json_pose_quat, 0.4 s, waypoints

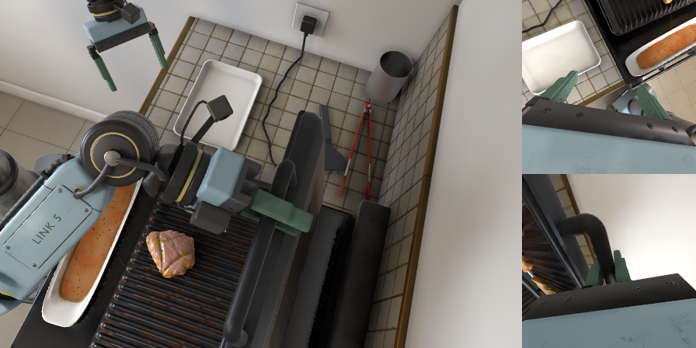R 717 -251 434, 92 -24 -30, 28 -8 96, 18. L 424 130 171, 30 -43 -85, -81 -59 1, 106. Camera 646 -389 883, 6 40 -92, 100 4 8
{"right": {"position": [0.717, -0.251, 0.434], "rotation": [0.469, 0.640, 0.488, 0.364], "gripper": 0.018}, "left": {"position": [0.424, 0.130, 0.171], "rotation": [0.128, 0.857, -0.437, 0.240], "gripper": 0.106}}

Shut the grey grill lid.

{"right": {"position": [0.715, -0.251, 0.433], "rotation": [0.462, 0.645, 0.492, 0.360], "gripper": 0.001}}
